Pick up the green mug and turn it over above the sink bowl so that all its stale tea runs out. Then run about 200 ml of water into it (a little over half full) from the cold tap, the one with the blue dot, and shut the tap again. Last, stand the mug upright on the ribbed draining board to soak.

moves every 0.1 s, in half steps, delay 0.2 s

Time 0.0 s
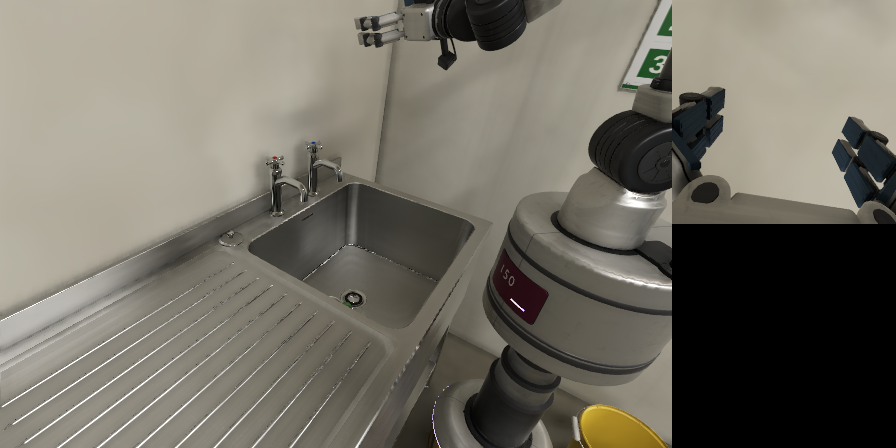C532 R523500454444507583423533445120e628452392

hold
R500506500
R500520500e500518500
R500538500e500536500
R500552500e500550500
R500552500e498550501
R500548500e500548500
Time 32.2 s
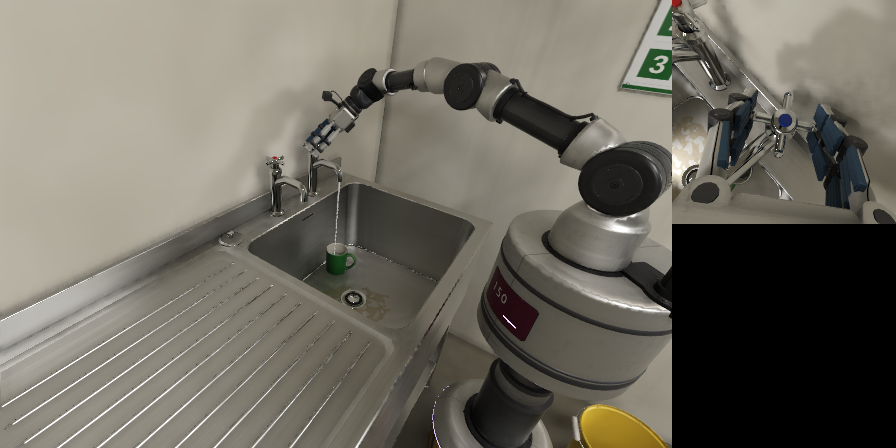C532 R487592521433574498497501600065e580530459

R497498502501526502500
R497498502500538500500
R498498501502540499500
R498498501502540499500
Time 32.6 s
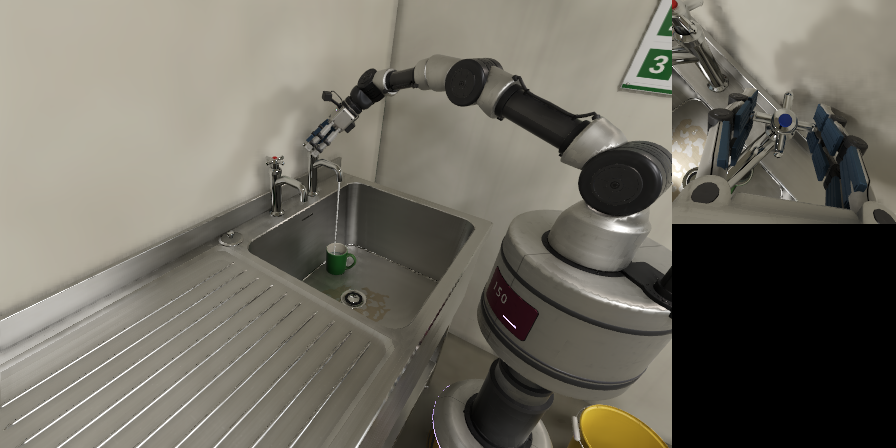C532 R487592521433574501503501600065e580526458

R498498501501540502500
R498498501502540499500
R498498501502540499500
R498498501502538499500
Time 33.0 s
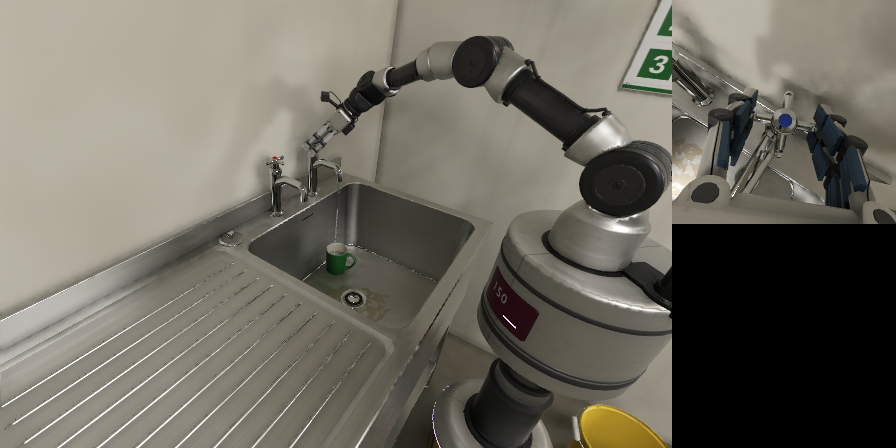C532 R487592521436574518527501596065e579516452

R498498501503538500500
R498498501503532500500
R498498501503524500500
hold
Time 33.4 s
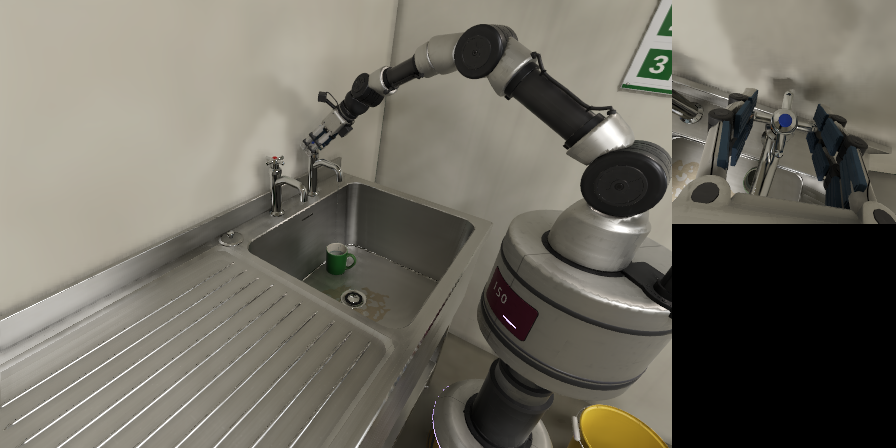C532 R486592521442575533550501587065e577511447

hold
hold
hold
hold
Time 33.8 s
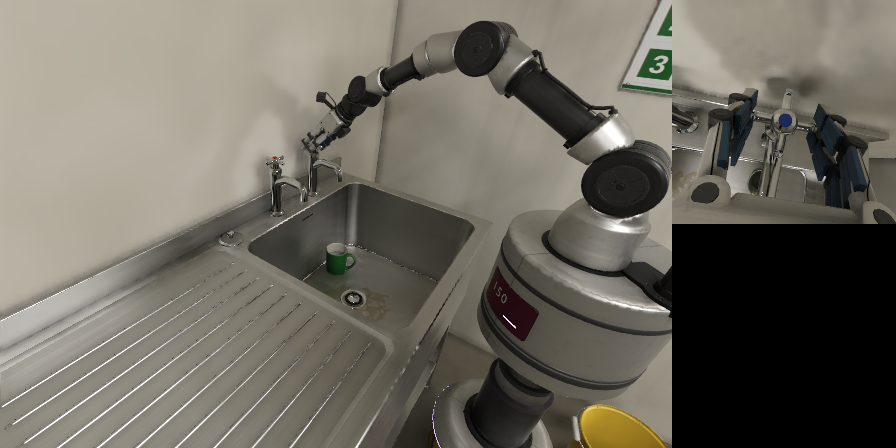C532 R486592521445574538557500582065e576510445

R498498501500504500500
hold
hold
hold
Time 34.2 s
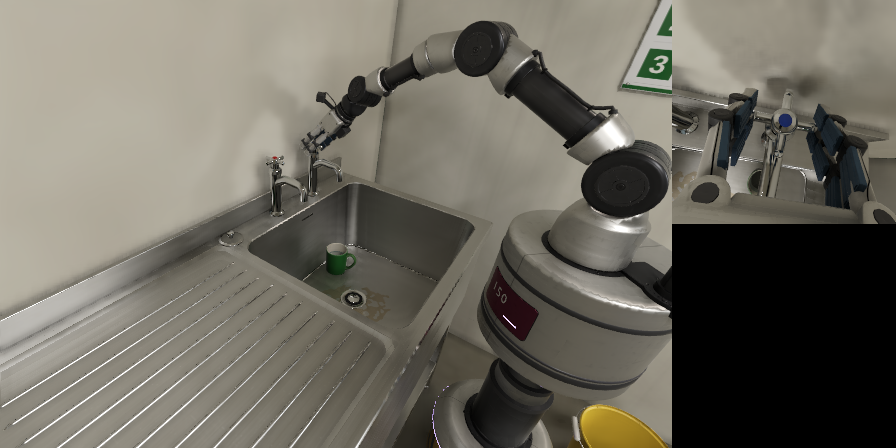C532 R486592521445575538557500582065e576510445

hold
hold
hold
hold
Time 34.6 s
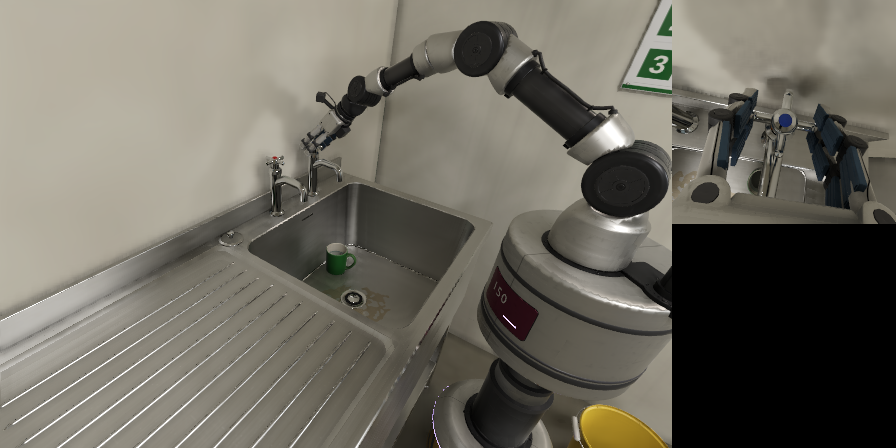C532 R486592521445575538557500582065e576510445

hold
hold
hold
hold
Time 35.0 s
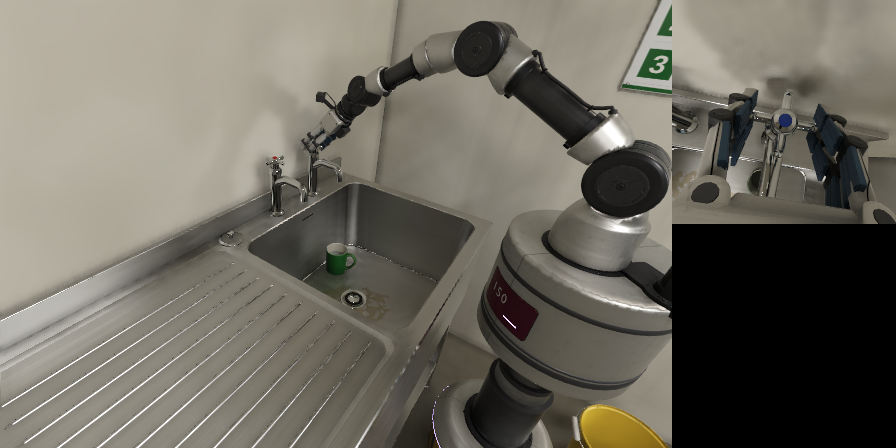C532 R486592521446575538557500582065e576510445

R500500500500500500500
hold
hold
hold
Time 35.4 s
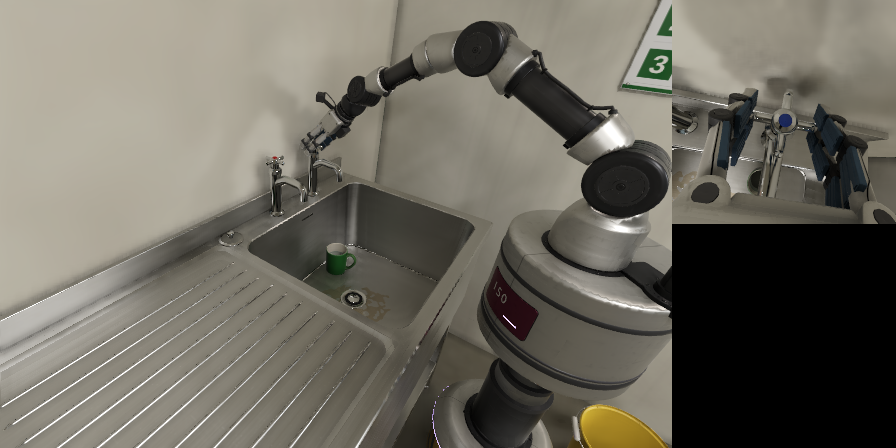C532 R486592521446575538558500582065e576510445

R500500500500500500519
hold
hold
hold
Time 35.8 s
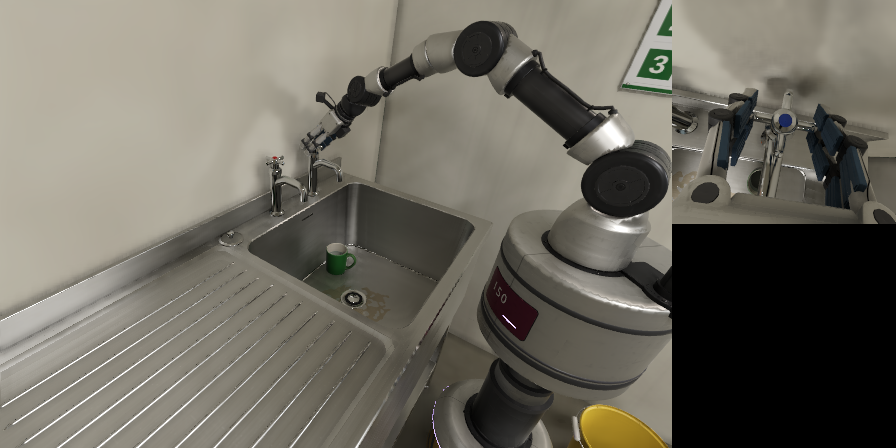C532 R486592521446575538558500582065e576510445

hold
hold
R503496498500500500514
R513480491501502502500
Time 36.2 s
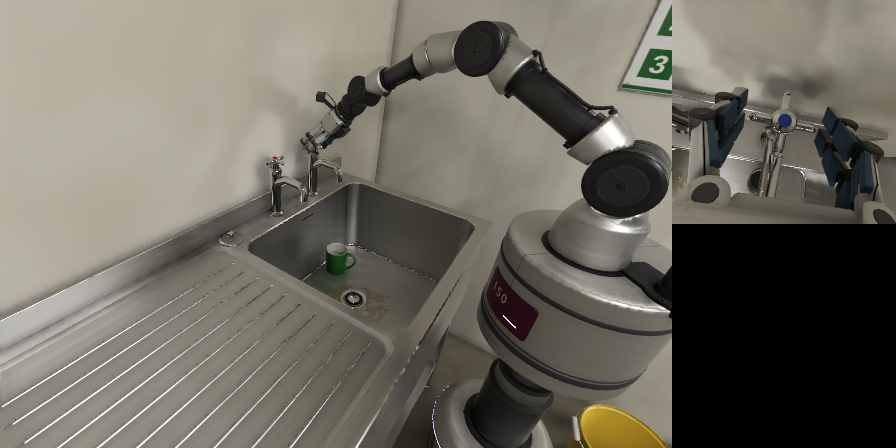C532 R486592521446575538558500582084e576510445

R523466484502500499500
R535460477504494492500
R548478470507488483500
R562510463507484475500
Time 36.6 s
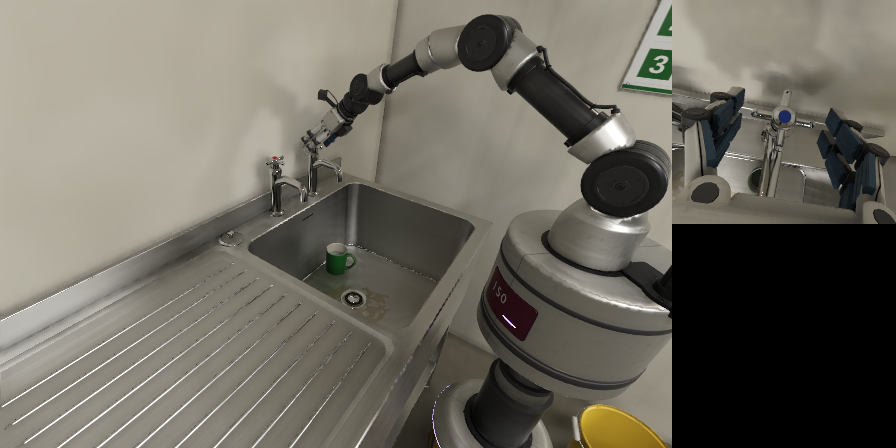C532 R488589519446574539558500581094e578506443

R571542455503482470500
R579566452500486470500
R579582455496490474500
R574594456494496478500
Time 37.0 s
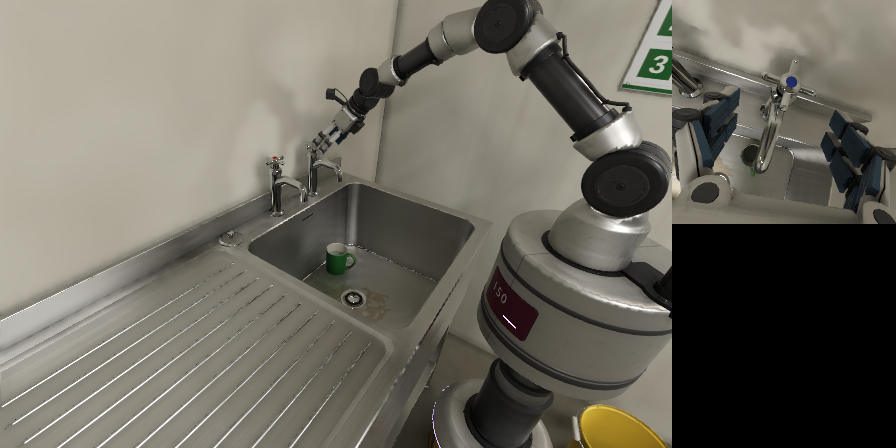C532 R499589513452580537549489586098e582498439

R567600459491500481500
R557606463489502485500
R548610468489504488500
R540614471490508490500
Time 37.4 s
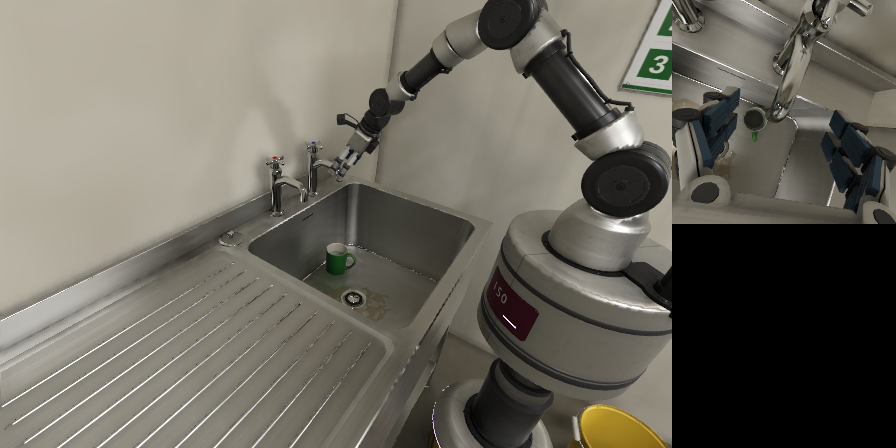C532 R513605504463587533544485589098e583497439

R530616473491510494500
R521618475492512499500
R514620482491514501500
R507622485494516505500
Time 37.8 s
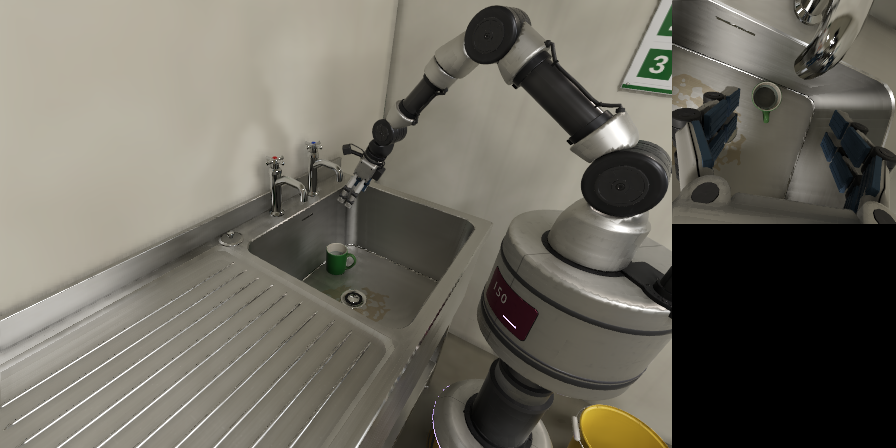C532 R520626498470591528547488588098e579505443

R497622490496518508500
R491620491497520510500
R487618499497520512500
R482614506499520516500
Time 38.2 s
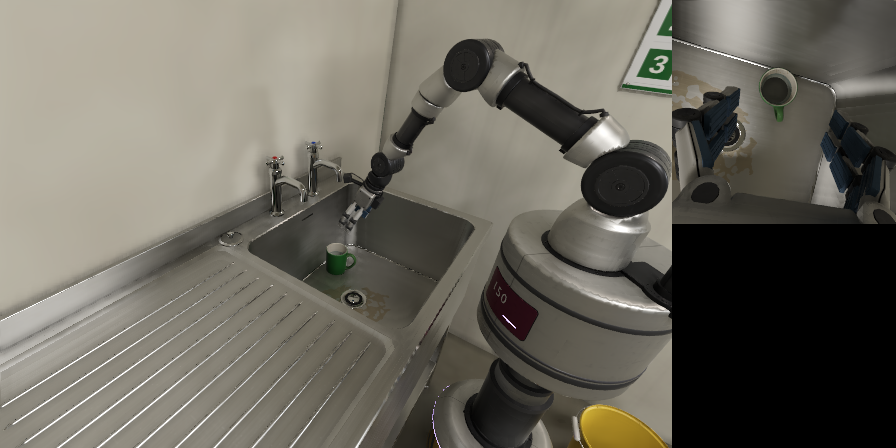C532 R522649495471592527555493583098e573520448

R478600511501516514500
R479576512501510512500
R482546513502506506500
R490520510
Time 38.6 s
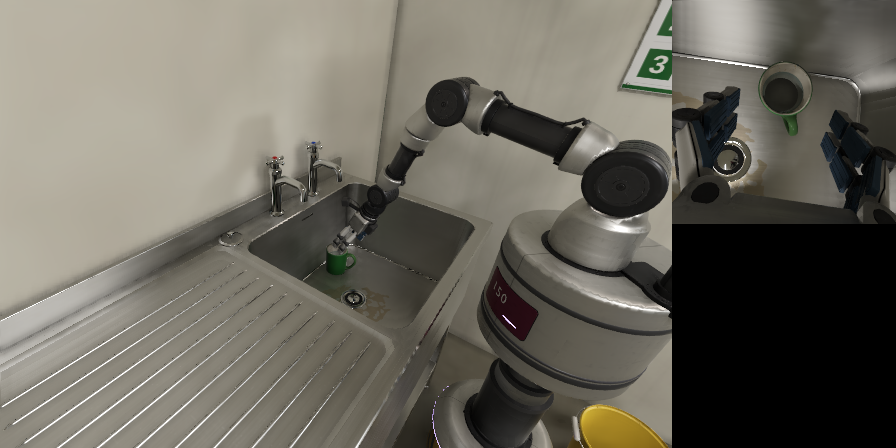C532 R519671496467589530566499575098e568540451

R495506504
hold
hold
R495512504
